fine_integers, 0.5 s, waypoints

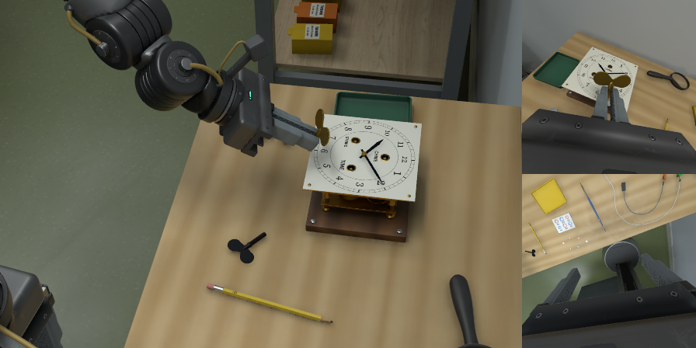R 450 79 365, 0 0 -100, 0 -100 0, 110. L 507 657 127, 77 29 -57, 35 -94 0, 7. Camera 743 -142 951, -24 64 -73, 95 32 -4
45036,7918,36521,31407,-4,-6,11000,50670,65694,12726,-26028,-4729,-13636,667

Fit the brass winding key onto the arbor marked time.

45006,7926,36531,31408,-6,-3,11000,55654,65921,10940,-22222,-4626,-17892,20
